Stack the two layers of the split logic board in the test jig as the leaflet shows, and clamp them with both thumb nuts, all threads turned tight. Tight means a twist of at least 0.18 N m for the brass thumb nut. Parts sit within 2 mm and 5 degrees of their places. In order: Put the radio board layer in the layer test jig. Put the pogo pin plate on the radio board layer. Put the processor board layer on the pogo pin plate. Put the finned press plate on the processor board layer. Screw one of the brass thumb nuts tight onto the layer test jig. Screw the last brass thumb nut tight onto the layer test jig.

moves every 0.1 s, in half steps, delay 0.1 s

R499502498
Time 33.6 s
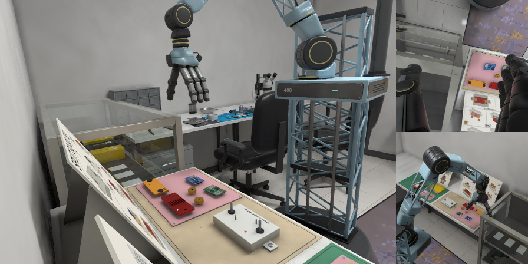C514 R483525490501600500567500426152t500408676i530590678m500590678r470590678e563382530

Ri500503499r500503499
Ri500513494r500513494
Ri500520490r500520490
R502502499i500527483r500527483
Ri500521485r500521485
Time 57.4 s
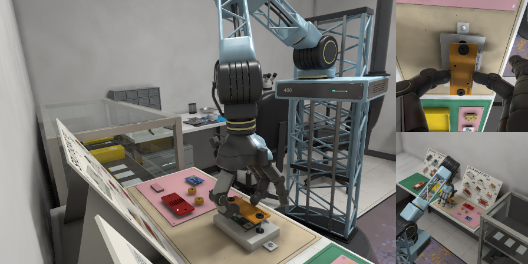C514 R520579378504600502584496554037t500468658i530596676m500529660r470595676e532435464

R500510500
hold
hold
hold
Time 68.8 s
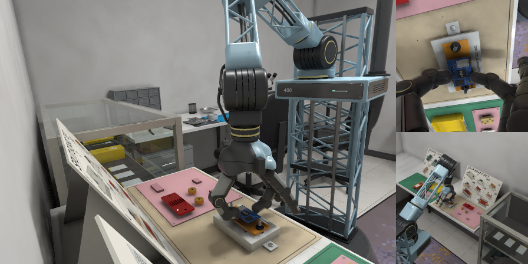C514 R520582377501600501595499532031t500471658i530608669m500525660r470608670e536434460

R500504500
hold
hold
R499506502499498498500
R497508503
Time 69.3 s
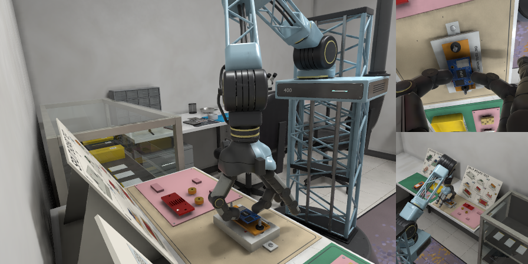C514 R520583377501600501595499532031t500471658i530608669m500525660r470608670e536434460

R497510503499498498500
R502508499
R501508498
R501512498
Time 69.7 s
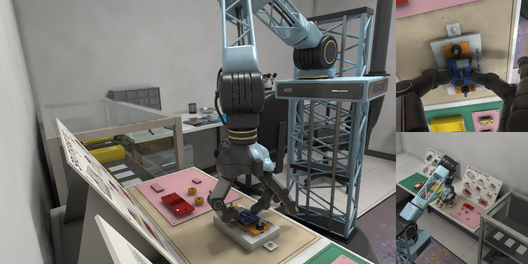C514 R520584378502600500594498533031t500471657i530608669m500525660r470608670e535435460

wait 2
R502506499
R502500499
R502496499
R500494500
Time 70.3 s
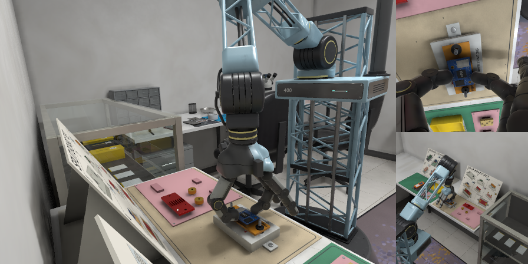C514 R520584378502600500594498533031t500471657i530608669m500525660r470608670e535435460

R500496500
hold
hold
hold
hold
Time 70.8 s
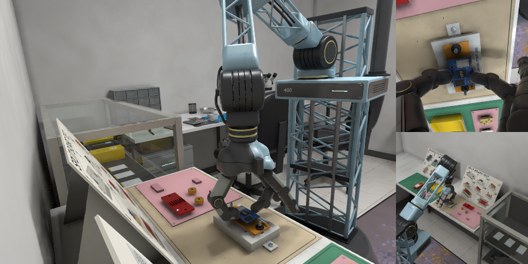C514 R520583378502600501594498533031t500471657i530608669m500525660r470608670e535435461

R499500498
hold
R500500500
hold
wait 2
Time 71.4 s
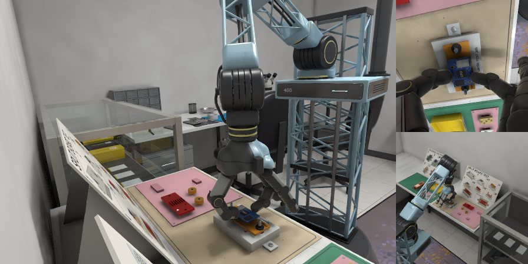C514 R520582378502600500594498533031t500471657i530608669m500525660r470608670e535434461

R502508499
R501512498
R501512498
R500508500
R500508500
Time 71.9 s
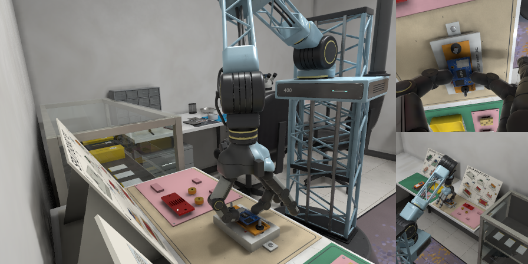C514 R520584377502600501594498533031t500471657i530608669m500525660r470608670e535435460

R500508500
hold
hold
hold
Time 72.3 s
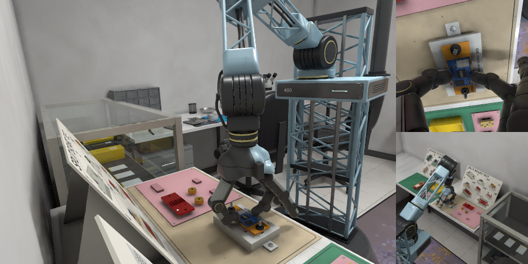C514 R520585378502600501594498533031t500471657i530608669m500525660r470608670e534436460

hold
Rt500501500m500498500
Rt500499500m500499500
Rm500501500
Rt500499500
Rt500498500m500502500
Rm500502500
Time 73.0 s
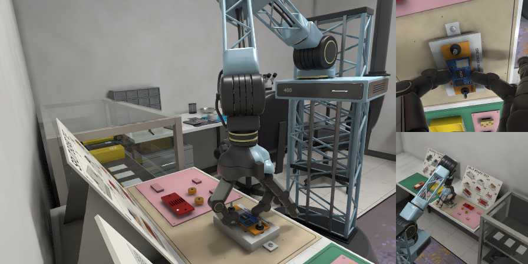C514 R520585378502600501594498533032t500471657i530608669m500526660r470608670e535436460

Rt500494500i500501499m500506500r500501499
Ri500509494m500506500r500508494
Ri500512491m500505500r500512491
Ri500512491r500512491
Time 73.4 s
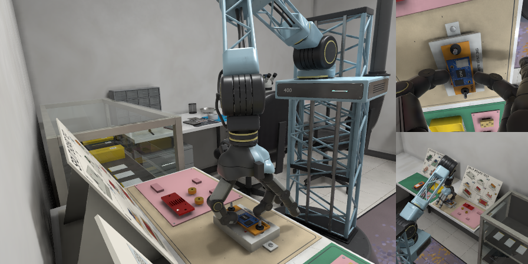C514 R520585378502600501594498533042t500466657i530613666m500531660r470613666e535436460

Ri500508493r500509493
Ri500505496
R500498500t500500501i500503498r500502498
R500492500i500502499r500501499
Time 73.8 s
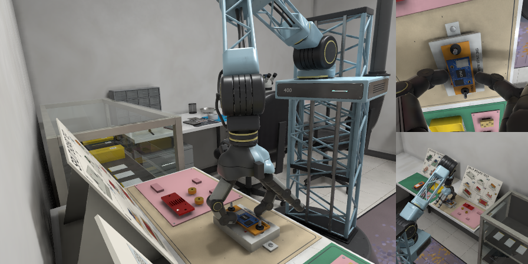C514 R520585378502600501594498533045t500464657i530623658m500533660r470624658e535436460

R500480500t500499500m500501500
R500466500
R491458507
R474460518500498500500
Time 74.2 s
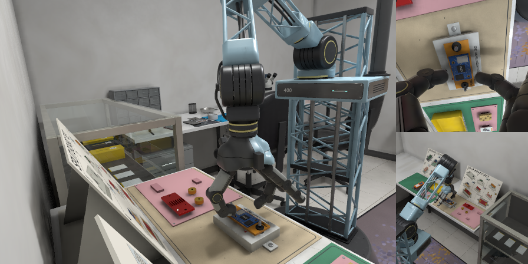C514 R520579378502600500594498534047t500464658i530625657m500534660r470625657e535433461

R452470530500494500500
R435488543500490500500
R423500551500486500500
R417502552500484500500
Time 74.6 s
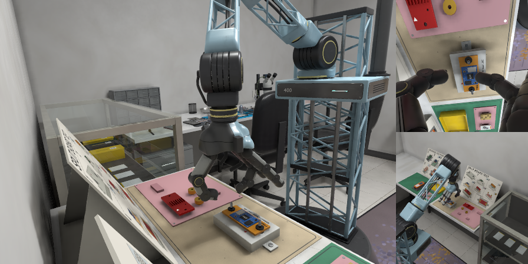C514 R508573385501600500592499539047t500463658i530625657m500534660r470625657e532429469

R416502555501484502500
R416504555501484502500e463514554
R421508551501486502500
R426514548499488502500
